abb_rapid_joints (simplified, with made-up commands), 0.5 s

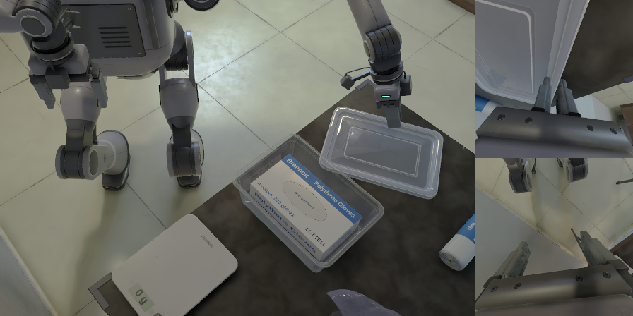R joints 120 10 -90 96 -60 92 -93, 341 1 164, 0 0 -100, 0 100 0, 94. L joints 39 115 -60 96 90 -52 62, 295 697 18, 24 34 -91, -93 36 -11, 15. Torso joints 113. Camera 942 291 829, -56 3 -83, 4 100 1
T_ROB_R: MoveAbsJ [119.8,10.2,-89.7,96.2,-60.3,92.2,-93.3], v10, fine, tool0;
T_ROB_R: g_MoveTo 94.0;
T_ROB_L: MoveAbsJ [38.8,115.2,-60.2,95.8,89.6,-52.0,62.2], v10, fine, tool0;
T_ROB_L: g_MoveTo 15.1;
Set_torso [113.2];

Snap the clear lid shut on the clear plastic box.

T_ROB_L: MoveAbsJ [39.5,116.7,-53.9,95.6,92.2,-58.7,59.7], v80, fine, tool0;
T_ROB_L: g_MoveTo 0.0;
